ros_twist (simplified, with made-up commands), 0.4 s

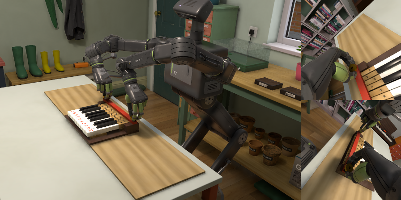R 435 -134 85, 0 0 -100, 4 100 0, 20, tips 15 28 124, 24 63 126, 6 62 125, -10 41 59, -21 40 54. L 440 133 87, 0 -1 -100, -2 -100 1, 21, tips 14 -27 125, 24 -63 126, 6 -64 125, -10 -43 56, -22 -42 51. Base. Camera 1068 1142 675, -53 -75 -40, -83 56 4

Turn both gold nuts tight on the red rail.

right_twist: {linear: {x: -0.002, y: 0.000, z: 0.001}, angular: {x: 0.00, y: 0.01, z: -1.64}}
right_gripper: {position: 0.005}
right_thumb: {thumb_x: 0.000, thumb_y: -0.004, thumb_z: 0.000}
right_index: {index_x: 0.002, index_y: 0.003, index_z: 0.001}
right_middle: {middle_x: -0.001, middle_y: 0.004, middle_z: 0.004}
right_ring: {ring_x: 0.000, ring_y: 0.004, ring_z: -0.007}
right_little: {little_x: -0.001, little_y: 0.003, little_z: -0.005}
left_twist: {linear: {x: 0.000, y: -0.002, z: -0.001}, angular: {x: 0.01, y: 0.00, z: -1.63}}
left_gripper: {position: 0.006}
left_thumb: {thumb_x: 0.003, thumb_y: -0.014, thumb_z: -0.007}
left_index: {index_x: -0.002, index_y: 0.006, index_z: -0.003}
left_middle: {middle_x: 0.001, middle_y: 0.004, middle_z: -0.003}
left_ring: {ring_x: 0.000, ring_y: 0.000, ring_z: 0.000}
left_little: {little_x: 0.000, little_y: 0.000, little_z: 0.000}
cmd_vel: {linear: {x: 0.000, y: 0.000}, angular: {z: 0.000}}
